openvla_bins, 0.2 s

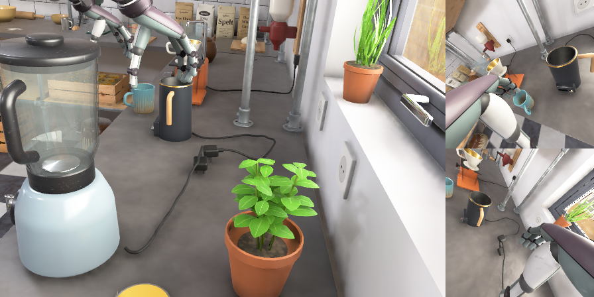R -134 -145 794, -7 90 43, 76 -24 61, 99, tips 15 -15 139, 21 99 141, 4 100 141, -13 100 136, -27 102 121. L -340 -275 1147, -7 90 44, -77 23 -60, 114, tips 15 24 137, 21 -109 141, 4 -109 141, -13 -110 136, -28 -111 118. Camera 1390, 7 -90 -44

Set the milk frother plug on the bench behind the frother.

142 136 155 123 108 118 173 128 137 128 128 120 128 128 120 128 128 120 128 128 120 128 128 128 128 128 128 128 255 128 128 128 128 128 128 128 128 128 128 128 128 128 128 128
